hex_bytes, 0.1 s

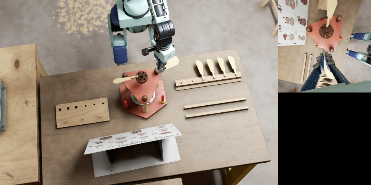R 39 1487 826, -4 100 -6, -57 2 82, 7. Base. Camera 1747, -4 90 43, 100 4 0

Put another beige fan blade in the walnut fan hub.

8C38127B27DB80594BFFF800800800
